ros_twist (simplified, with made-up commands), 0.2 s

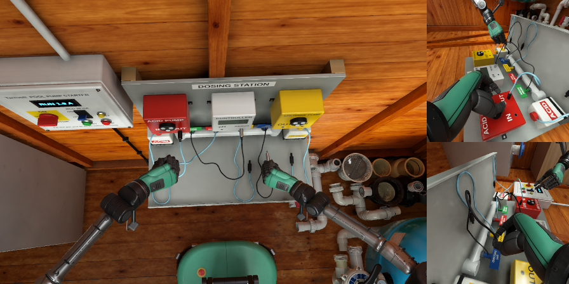R 530 -137 104, 83 6 -55, 0 99 10, 0, tips 13 38 124, 16 57 126, 7 44 67, -10 41 60, -21 40 54. L 520 204 258, 77 0 -63, 0 100 0, 11, tips 15 -28 124, 15 -65 126, 6 -44 74, -10 -40 66, -22 -39 60. Camera 333 77 1156, 26 -2 -97, -4 -100 1

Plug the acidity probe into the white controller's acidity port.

right_twist: {linear: {x: -0.030, y: 0.039, z: 0.124}, angular: {x: -0.01, y: 0.02, z: -0.01}}
right_gripper: {position: 0.000}
right_thumb: {thumb_x: 0.000, thumb_y: 0.000, thumb_z: 0.000}
right_index: {index_x: 0.000, index_y: 0.000, index_z: 0.000}
right_middle: {middle_x: 0.000, middle_y: 0.000, middle_z: 0.000}
right_ring: {ring_x: 0.000, ring_y: 0.000, ring_z: 0.000}
right_little: {little_x: 0.000, little_y: 0.000, little_z: 0.000}
left_twist: {linear: {x: 0.000, y: 0.000, z: 0.000}, angular: {x: 0.00, y: 0.00, z: 0.00}}
left_gripper: {position: 0.011}
left_thumb: {thumb_x: 0.000, thumb_y: 0.000, thumb_z: 0.000}
left_index: {index_x: 0.000, index_y: 0.000, index_z: 0.000}
left_middle: {middle_x: 0.000, middle_y: 0.000, middle_z: 0.000}
left_ring: {ring_x: 0.000, ring_y: 0.000, ring_z: 0.000}
left_little: {little_x: 0.000, little_y: 0.000, little_z: 0.000}
